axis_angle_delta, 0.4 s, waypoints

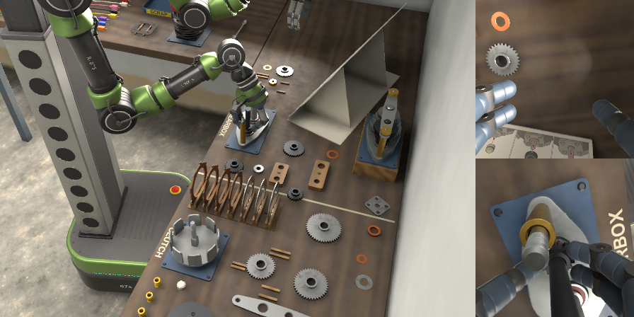R 476 -108 875, -6 2 -100, -90 42 7, 23, tips 0 -20 145, 12 19 146, -12 21 146. L 619 316 978, 0 0 -100, 42 91 0, 67, tips 0 43 145, 12 -42 147, -12 -42 147. Base. Camera 548 -1189 1863, -7 69 -72, 100 9 -1

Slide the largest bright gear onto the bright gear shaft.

right position: 0.0 0.0 6.2; rotation: 0.60 0.47 -0.64 0.8; gripper: 8.9; thumb: 0.0 -3.5 0.1; index: 0.0 3.5 0.1; middle: 0.0 3.4 0.0
left position: 0.0 0.0 0.0; rotation: 0.20 -0.06 0.98 0.1; gripper: 6.7; thumb: 0.0 0.1 0.0; index: 0.0 0.0 0.0; middle: 0.0 0.0 0.0
base: 0.0 0.0 0.0
